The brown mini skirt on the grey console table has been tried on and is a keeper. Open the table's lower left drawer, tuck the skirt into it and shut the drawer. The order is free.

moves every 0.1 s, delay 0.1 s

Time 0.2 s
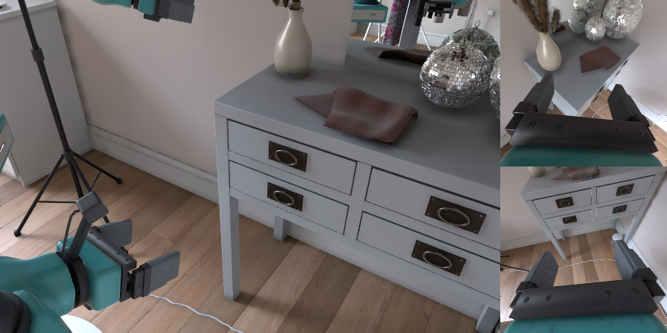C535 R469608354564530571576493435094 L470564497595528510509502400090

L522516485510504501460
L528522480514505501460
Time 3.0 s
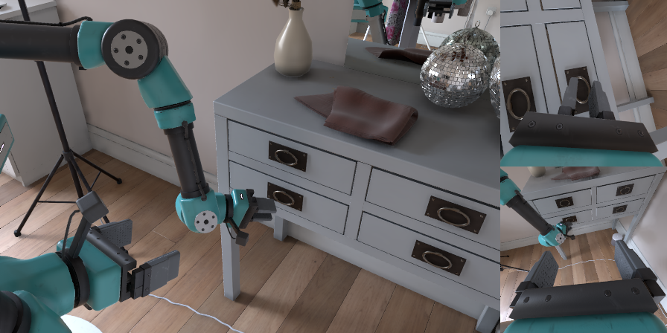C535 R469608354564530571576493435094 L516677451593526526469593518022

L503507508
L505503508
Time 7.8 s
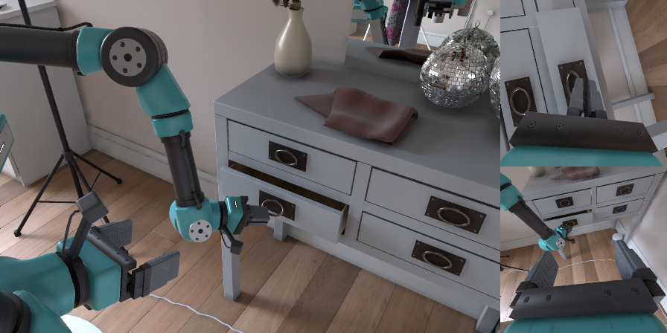C535 R469608354564530571576493435094 L512678447593525528468593520007

L476501463
L476501464
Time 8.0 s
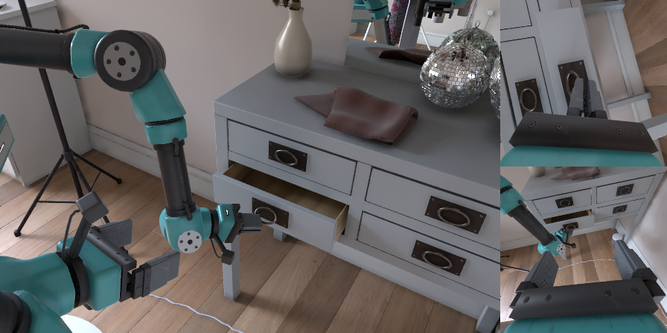C535 R469608354564530571576493435094 L508678441593525528468593520007

L476501464
L476501463
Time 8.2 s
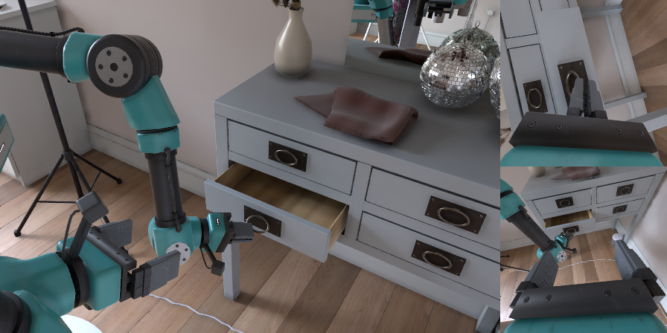C535 R469608354564530571576493435094 L502678432593525528468593520007

L476501463
L477500464
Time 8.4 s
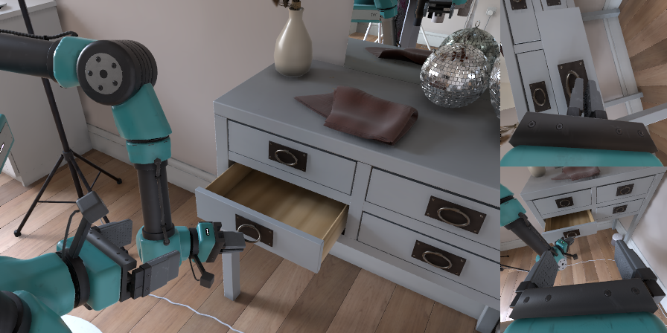C535 R469608354564530571576493435094 L497678424593525528468593520007

L479500467
L480500469
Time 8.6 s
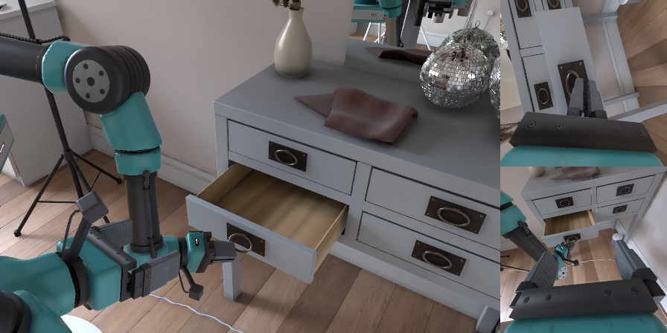C535 R469608354564530571576493435094 L492678416592526528468593520007

L483500474
L487500479
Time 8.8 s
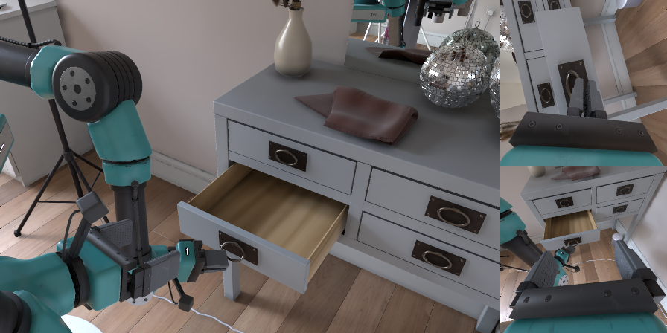C535 R469608354564530571576493435094 L489678411592526528468593520007

L489500483
L491500486
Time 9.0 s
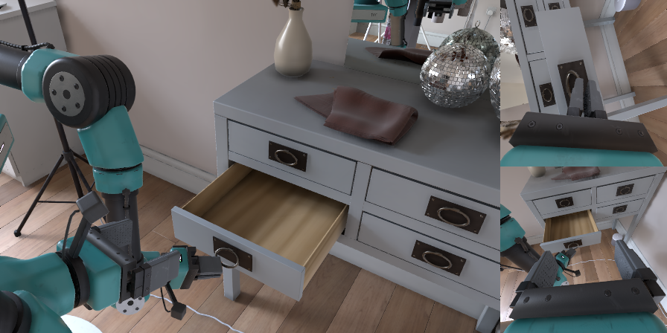C535 R469608354564530571576493435094 L485678406592526528468593520007

L494500491
hold
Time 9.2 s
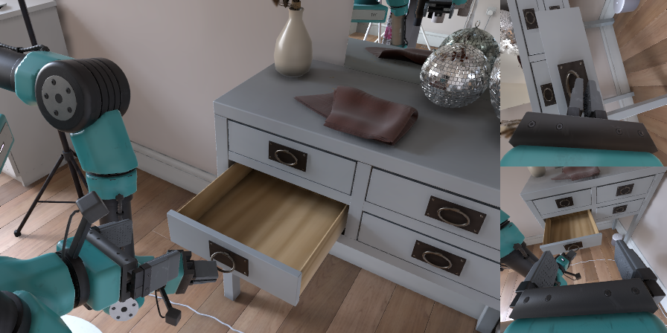C535 R469608354564530571576493435094 L484678403593526528468593520007

L500500499
hold
L500500500501500501517
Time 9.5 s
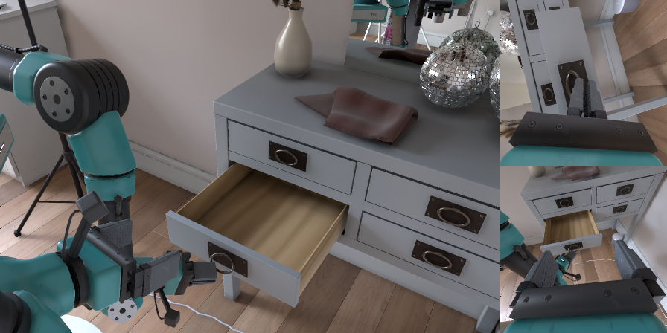C535 R469608354564530571576493435094 L483678403593526528468593520007

hold
hold
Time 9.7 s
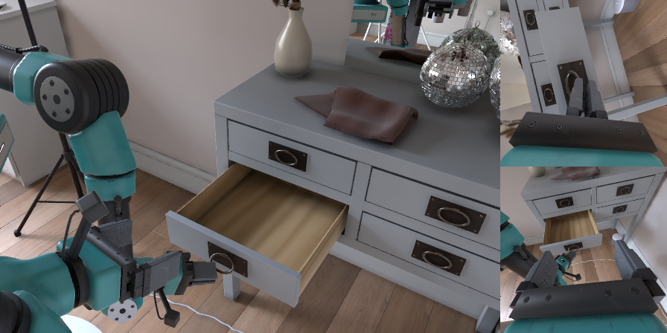C535 R469608354564530571576493435094 L483678403592526528468592521013

hold
L499499499
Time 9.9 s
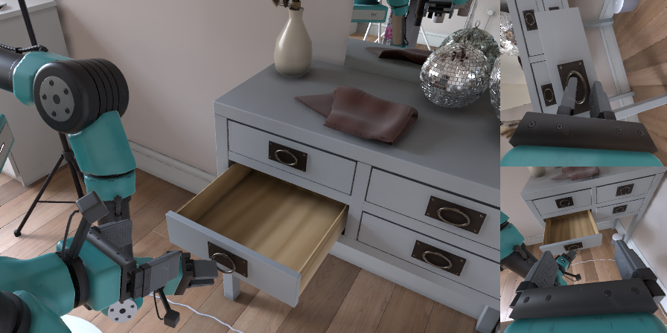C535 R469608354564530571576493435094 L483678403592526528468592521024

L492497493500499501500
L485494490501498503500
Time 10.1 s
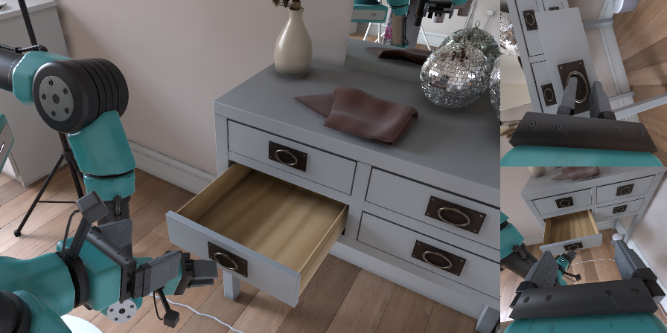C535 R469608354564530571576493435094 L483678402592526528467592521024

L482492501503495507500
L480491516504492510540
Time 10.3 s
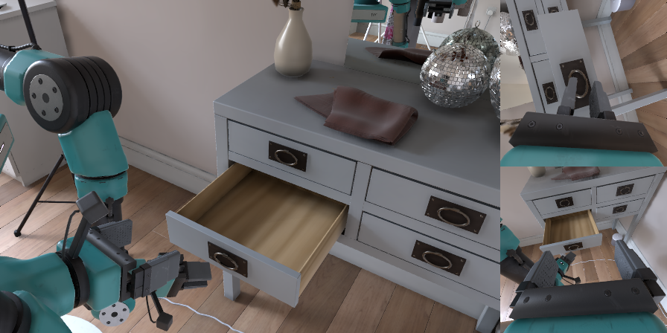C535 R469608354564530571576493435094 L479676400591529530464591521024

L478488525504490513540
L477486528504489514540
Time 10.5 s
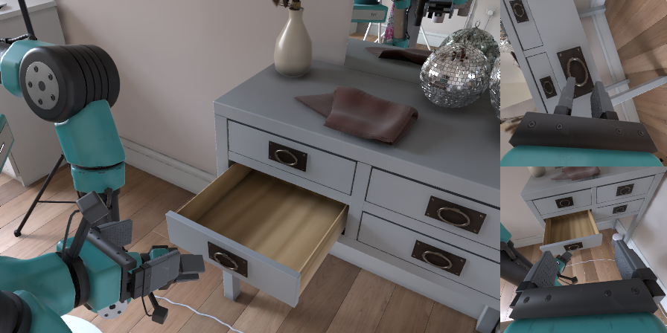C535 R469608354564530571576493435094 L476675403587533536458588522029

L479482530503487514540
L481480528501486514540
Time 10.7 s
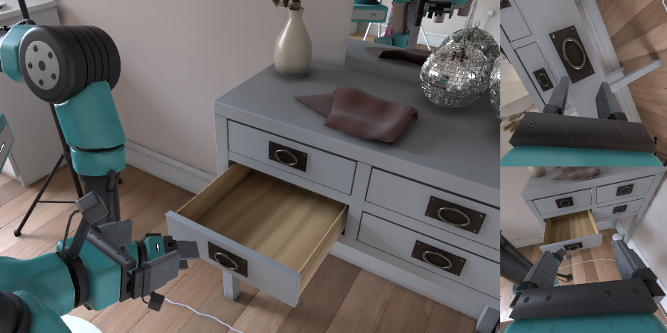C535 R469608354564530571576493435094 L469671411578543545445581520051

L484477526499485513538
L488476523498484512500
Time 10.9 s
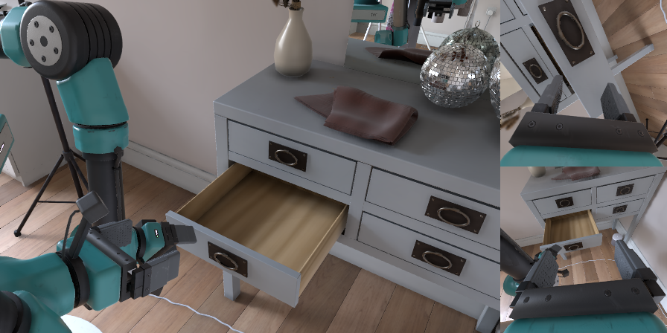C535 R469608354564530571576493435094 L465666416569550553435575514069

L493476519496484510500
L497475516494483509500
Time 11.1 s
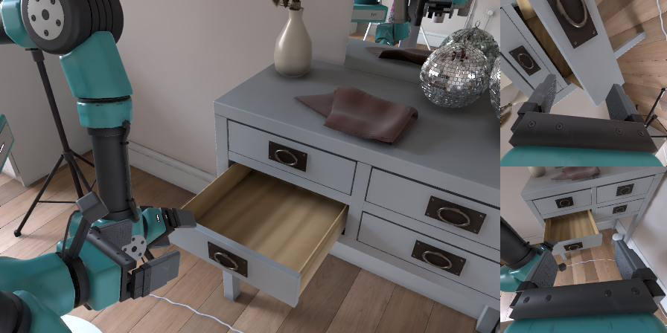C535 R469608354564530571576493435094 L463662420561555558430571507083

L502476512492483507500
L507477509490484505500
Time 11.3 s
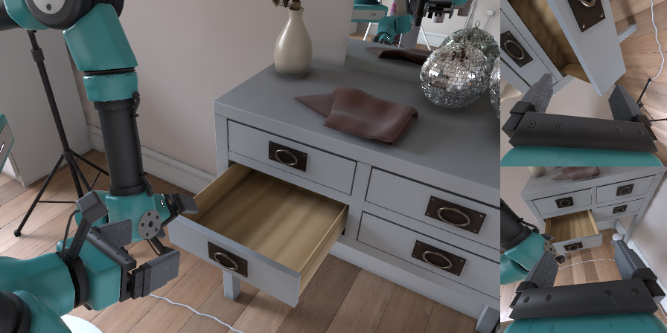C535 R469608354564530571576493435094 L462656424547562563424565492094

L511478507489485504500
L515479506489485503500
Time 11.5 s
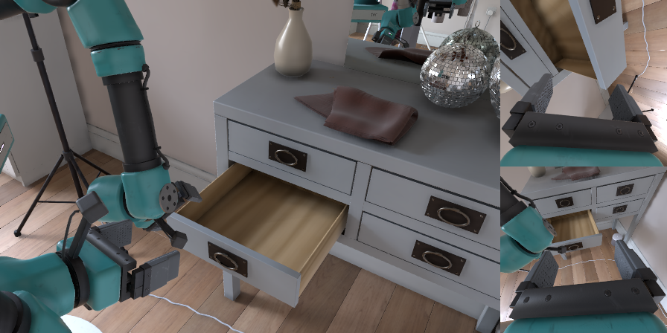C535 R469607354564530571576493435094 L464651425537569562424561478094

L519479505488485502500
L522479505487486501500
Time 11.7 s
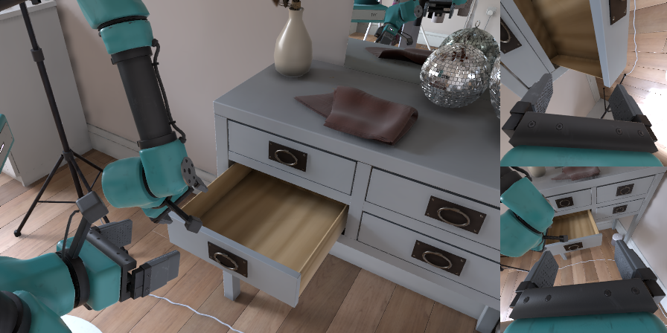C535 R469608354564530571576493435094 L468646426529575560426557464094

L526480505486487499500
L529480506486487498500
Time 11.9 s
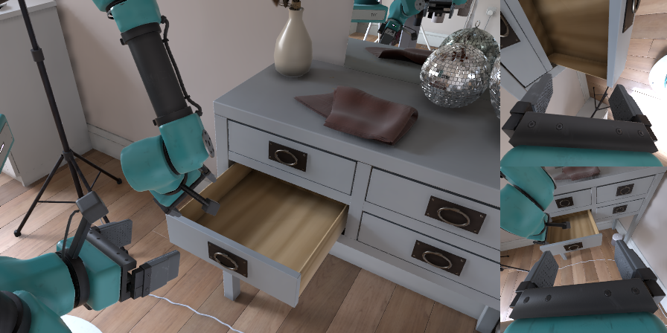C535 R469608354564530571576493435094 L471643427524579556429554454094

L532479508486487497500
L534479509486488496500
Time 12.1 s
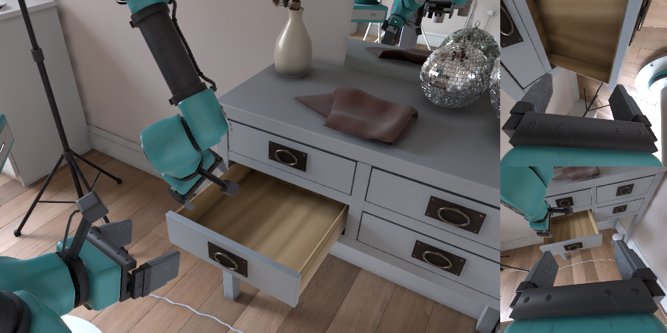C535 R469608354564530571576493435094 L478638428520584550435549442094

L537479511486488495500
L538480514486488495500
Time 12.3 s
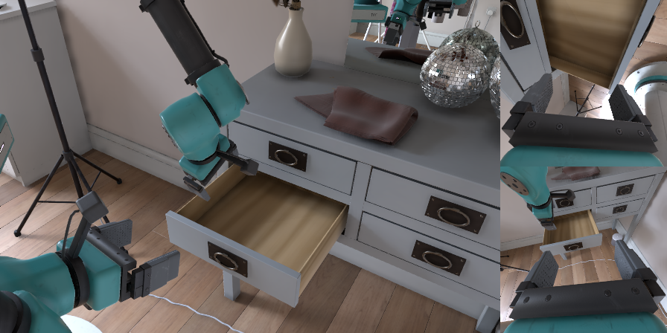C535 R469607354564530571576493435094 L487633431518590541444543429094

L540479518486489494500
L541479522487489493500
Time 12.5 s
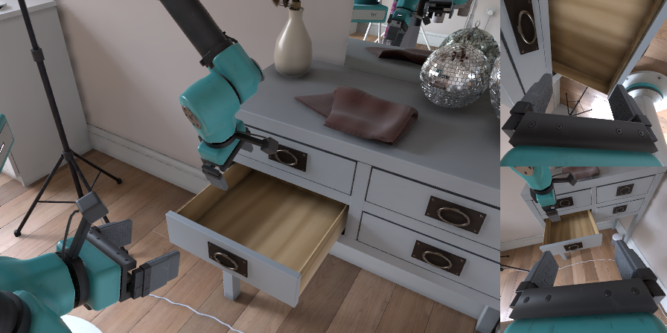C535 R469608354564530571576493435094 L495628434518593533453537420094

L541480525487489492500
L542482529487488492500
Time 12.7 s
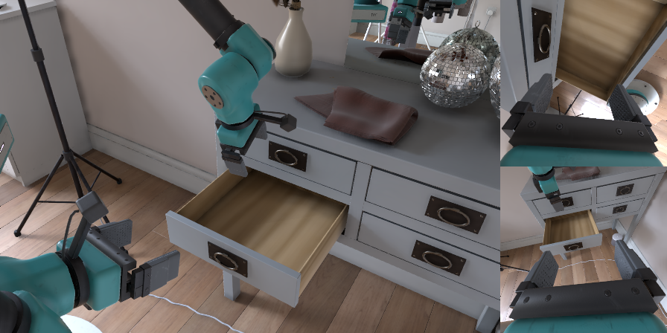C535 R469608354564530571576493435094 L504624439520595525462531413094

L541483534488489492500
L538485536489490491500
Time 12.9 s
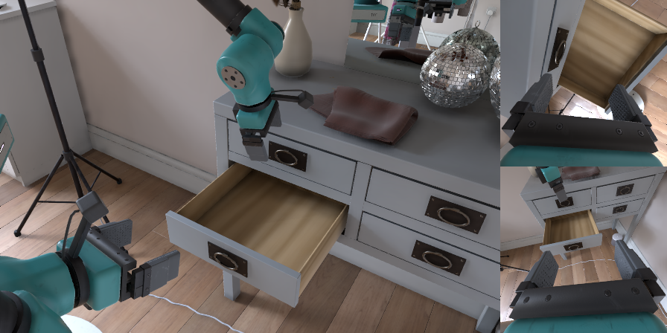C535 R469607354564530571576493435094 L511620444523595520469526408094

L536486540490490491500
L533489541491490491500
